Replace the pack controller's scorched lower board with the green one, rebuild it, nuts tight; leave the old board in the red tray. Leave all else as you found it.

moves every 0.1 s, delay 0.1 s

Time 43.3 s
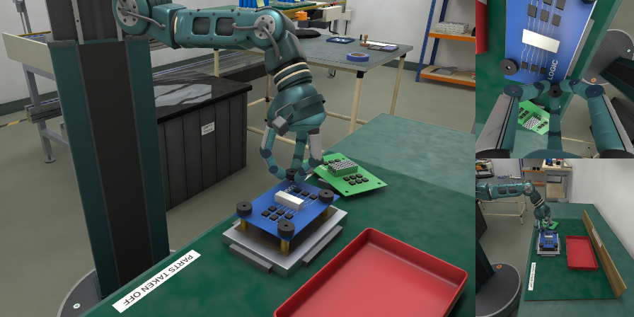C527 R529583409500600499435501576019t500483651i516509651m484509651e460520453

R499497500
R500498500
R500499500
hold
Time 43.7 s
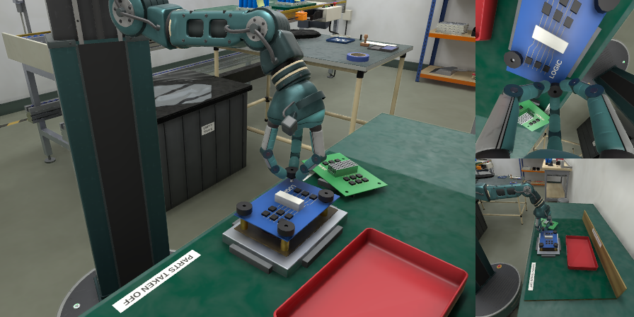C527 R529582409500600500428500570019t500483651i516509651m484509651e458520453

R500499500500500500500
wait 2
R499492499500504500500
R497485495500509500500
R490488483500513500500
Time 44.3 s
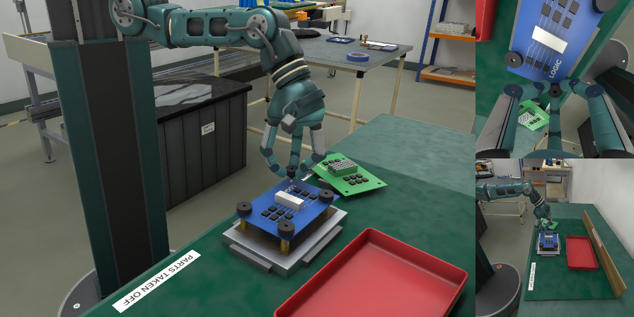C527 R529581409500600500430501571019t500483651i516509651m484509651e458520453

R482494469500516500500
R477497460500517500500
R475499456500517501500
R475500455500517501500
